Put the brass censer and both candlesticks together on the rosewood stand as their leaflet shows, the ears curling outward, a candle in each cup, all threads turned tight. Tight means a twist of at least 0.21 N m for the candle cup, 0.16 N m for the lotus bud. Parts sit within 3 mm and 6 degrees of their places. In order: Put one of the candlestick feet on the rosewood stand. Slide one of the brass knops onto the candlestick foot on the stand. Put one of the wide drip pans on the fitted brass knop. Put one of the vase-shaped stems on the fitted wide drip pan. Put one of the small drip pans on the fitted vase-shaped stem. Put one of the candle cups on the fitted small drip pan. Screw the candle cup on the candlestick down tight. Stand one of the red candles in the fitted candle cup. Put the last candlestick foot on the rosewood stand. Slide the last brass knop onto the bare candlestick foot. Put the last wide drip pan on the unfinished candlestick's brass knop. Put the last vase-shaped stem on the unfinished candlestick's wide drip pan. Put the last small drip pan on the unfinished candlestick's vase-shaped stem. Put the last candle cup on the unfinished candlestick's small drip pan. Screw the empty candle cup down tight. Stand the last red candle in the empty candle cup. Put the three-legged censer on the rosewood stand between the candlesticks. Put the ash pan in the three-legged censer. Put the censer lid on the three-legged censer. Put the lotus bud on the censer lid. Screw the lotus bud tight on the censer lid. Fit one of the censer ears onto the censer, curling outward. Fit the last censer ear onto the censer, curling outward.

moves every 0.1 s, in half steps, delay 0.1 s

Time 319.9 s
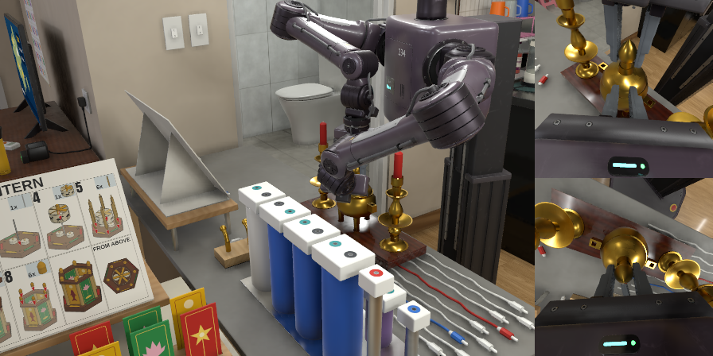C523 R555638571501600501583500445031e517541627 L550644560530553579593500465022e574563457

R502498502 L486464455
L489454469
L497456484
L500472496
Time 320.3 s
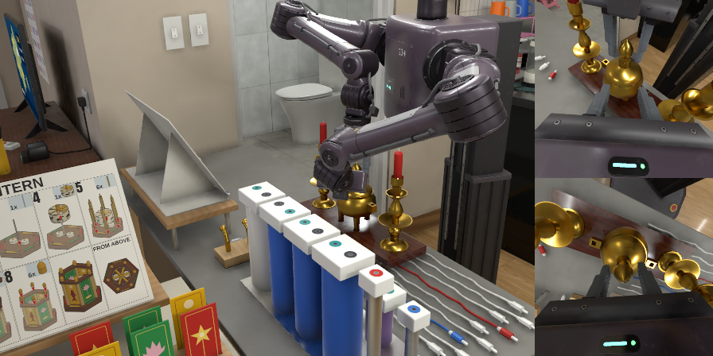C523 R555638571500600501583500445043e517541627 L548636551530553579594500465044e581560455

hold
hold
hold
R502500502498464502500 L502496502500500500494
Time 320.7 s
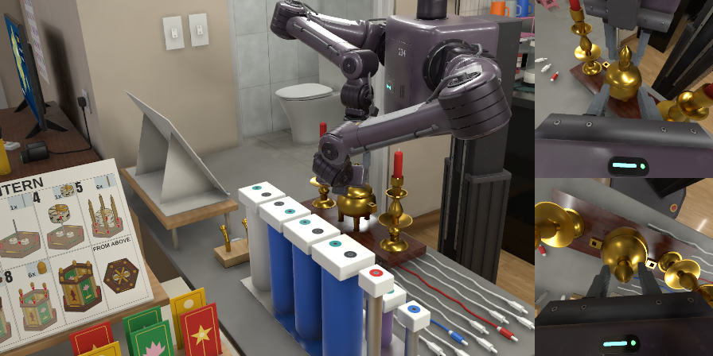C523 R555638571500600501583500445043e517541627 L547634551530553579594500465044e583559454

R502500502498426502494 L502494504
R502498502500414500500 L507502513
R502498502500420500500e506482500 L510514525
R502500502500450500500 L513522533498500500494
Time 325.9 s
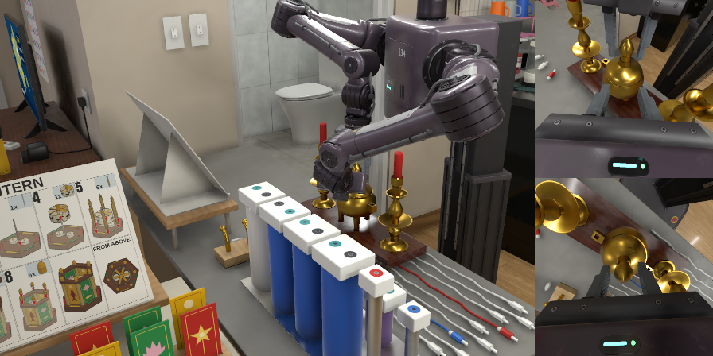C523 R555637571500600500593501464043e517539626 L548637551530553579594500465044e581559455

L500490502
L502498502
hold
R502496502 L500498500500498500500
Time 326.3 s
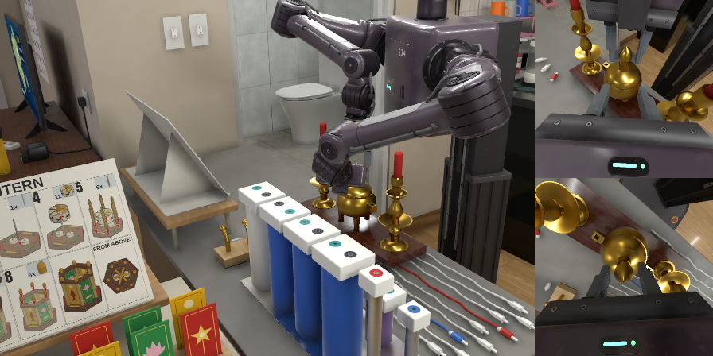C523 R555638571500600500593501464043e517540626 L547633551530553579594499465044e583558454

R502478502 L483488491500490500500
R502456502498498500500 L464474479500478502500
R502440502e512458525 L443460464500466502500
R498434502500492500493e524436524 L426452454500456500500
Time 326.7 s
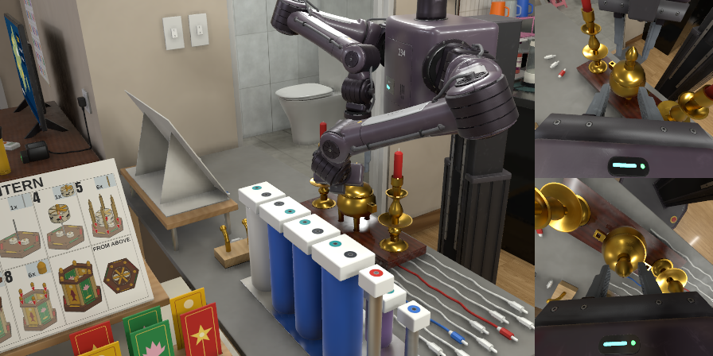C523 R555633571500600500594500465043e518537628 L543631548523553582596500473044e587559453

R486446497502474500500e524444522 L415446447500452500500
R473466494502456500500e516468519 L413444445498450500500
R461492493500440498500e507486511 L413444445498450500500
R453510492500428500500 L413444443500450500500
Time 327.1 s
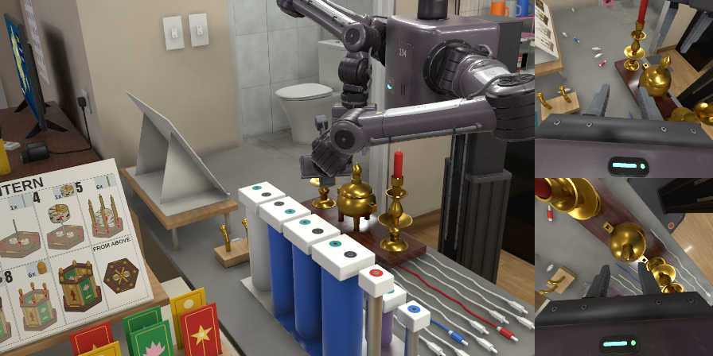C523 R552621570500600500599500483043e522526633 L525619536494553584600500508044e601560450

R447520490500418502500 L413446443500452500500
R443522489500410502500 L415446441500452500500
R441524487500404500500e507492485 L415448439500450502500
R441524489502404502500 L415454437500448502500
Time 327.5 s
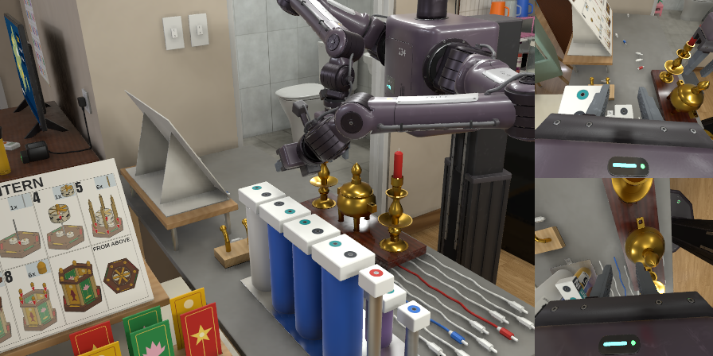C523 R540625567500600501590500543036e523525633 L506607522464554576590499544044e607560450

R441522489500406502500 L414464435500450500500
R441522487498406502500 L417474438500454500500
R441522487498404502500e508492475 L432488451498462500500
R441522489500404502500e512490469 L453496466498474502500
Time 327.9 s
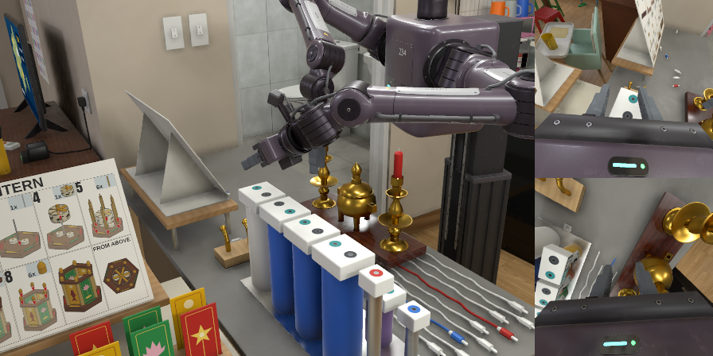C523 R527631564499600501539500592036e524524629 L487600507438553558568499574044e605559450

R443522489500404502500e510494469 L481498484498486502500e488490501
R443522487498406502500e506500469 L498498498
R443520487498406502500e505502467 L502496504500500500500
R441522487498404502500e498514472
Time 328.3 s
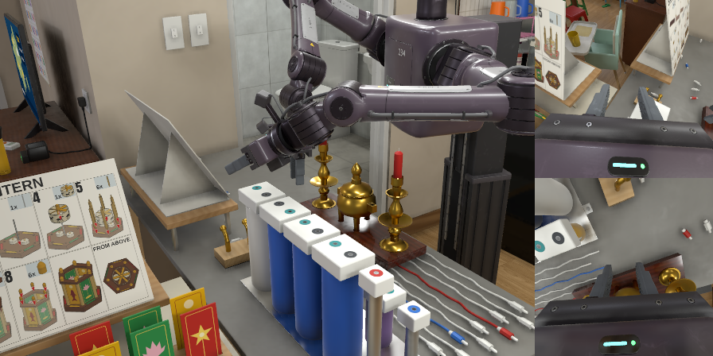C523 R513636560498600500468500595036e526522622 L480599502431553549558500582044e603558450

R441522487498404502500e485532483
R441522487498404502500e473550494
R441522489498406502500e473556494
R443522489498406500500e477556490
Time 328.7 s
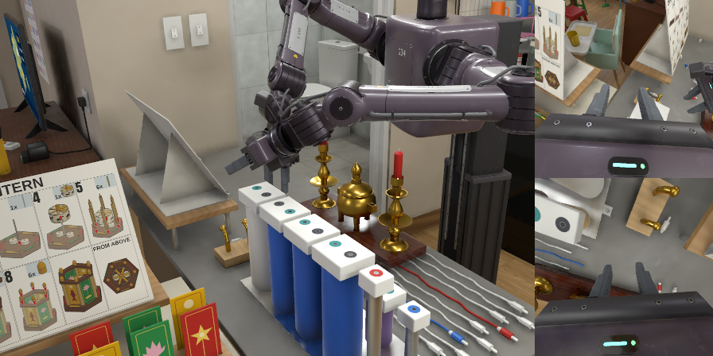C523 R500641557498600497413500549036e524528618 L480599502431553549558499581044e602557451

R445522486498406500500e480558482
R447522488498410500500e486558475
R455528490498422500500e490558475
R463534493498440502500e492558475
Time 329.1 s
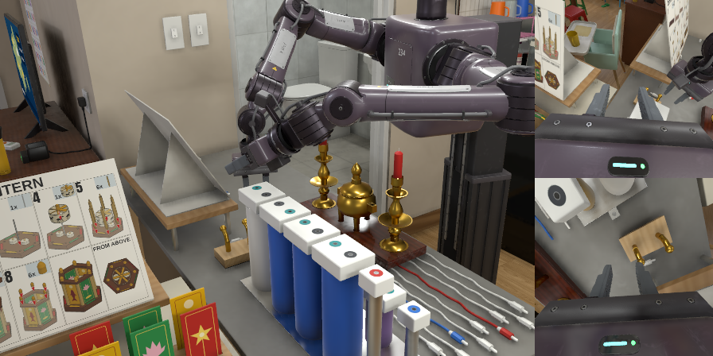C523 R487646553502600496402501482036e519540616 L480599503431553549558500581044e603558451

R480538498500464502500e493556483
R494536500500484502500e495544488
R500522502500494500500e497530492
Re500512494
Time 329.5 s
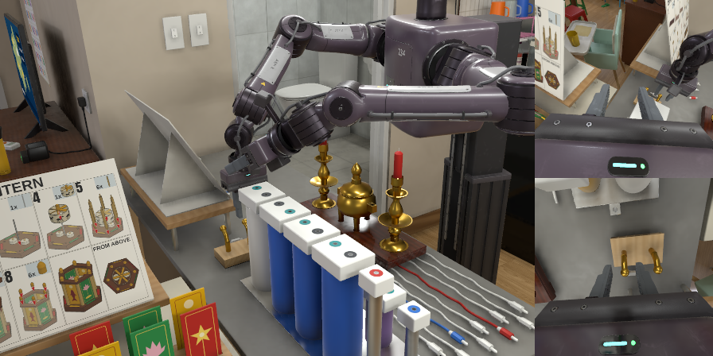C523 R481655552503600496412500453036e518551612 L480599502431553549558500581044e603558451

hold
hold
R502514502
R502536504498502502500
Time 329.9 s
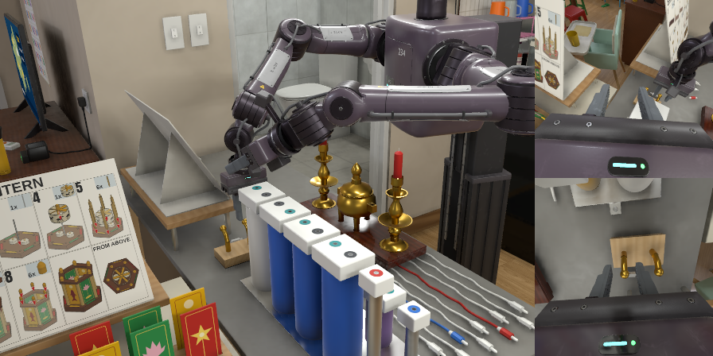C523 R481656552503600496412501452036e518552612 L480599503431553549558500581044e603558450

R504558504e500554494
R504568504e499568488
R502560502500500500500e505562482
R502540502500500500464
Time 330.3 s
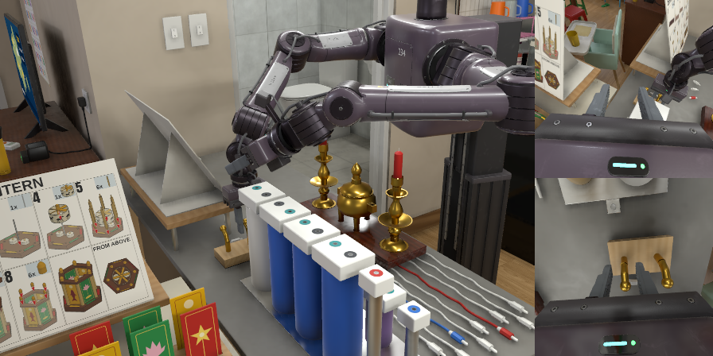C523 R481667552502600495412500453036e517562611 L480599503431553549558500581044e603557451

R504520502
R502506504
R502502504
hold
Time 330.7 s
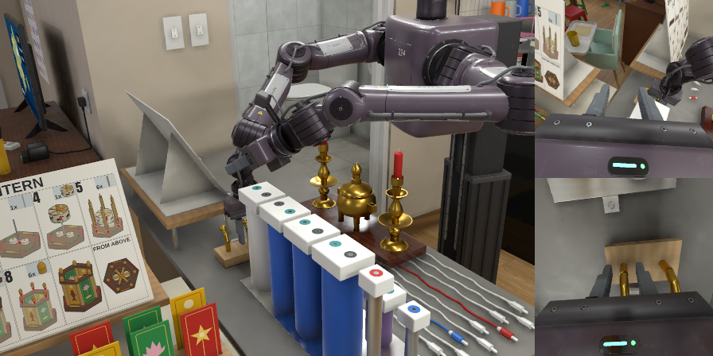C523 R482673552502600496412500453036e518567610 L480599502431553549558500581044e603558450

hold
hold
hold
hold
R502476502
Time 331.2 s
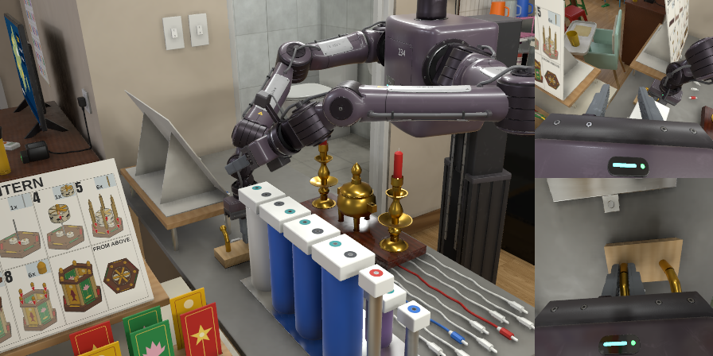C523 R482674552502600496412500453012e518567610 L480599503431553549558500581044e603558451

R502450502500502500500
R502422504500510500500
R502404504500522500500
R502396504500544500500
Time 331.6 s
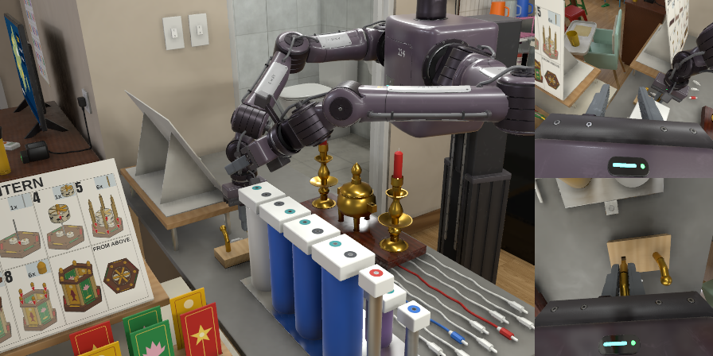C523 R481661552502600495409500458012e517561613 L480599502431553550558499581044e603558451

R504398504502564500500
R508410503502572500500
R518424503502572500500e503468512
R534442503502570500500e505464512
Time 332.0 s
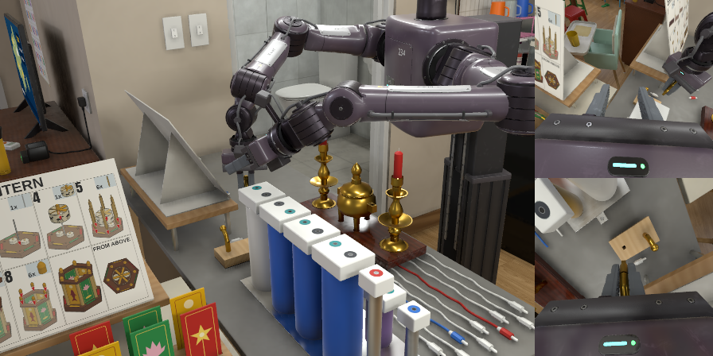C523 R482641552499600496400500505012e516551618 L480599503431553549558499581044e603558450

R550458504500570500500e507458511
R567474505500572498500e507464511
R581486506502574498500e505476510
R595496504502578498500e502488506
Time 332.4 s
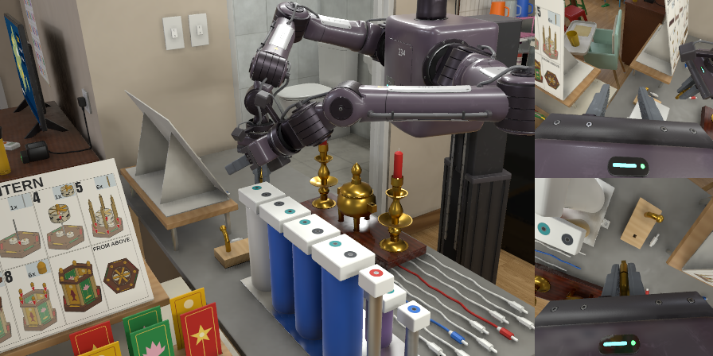C523 R494633553498600497417500556012e517542622 L480599503431553550558499581044e603558450

R603498504500582498500e504486502
R607500505500586498500e506484498
R609498505500586498500e509482489
R611498505500586498500e507492483
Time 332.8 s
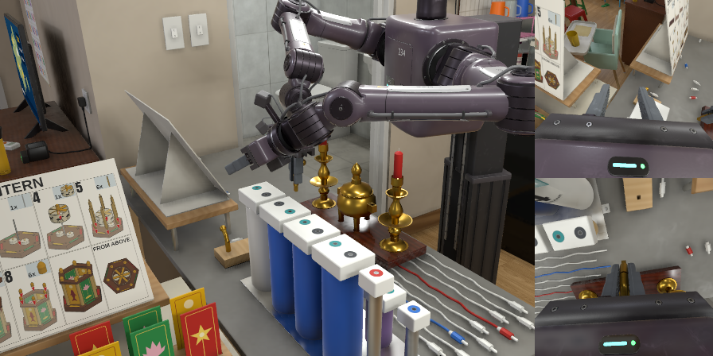C523 R517633553498600499465500594012e518538624 L480599503431553550558499581044e603558451

R609498505500586498500e506494477
R607500503500586496500e506496475
R607498503500586496500e509498467
R603498504500582498500e511498463
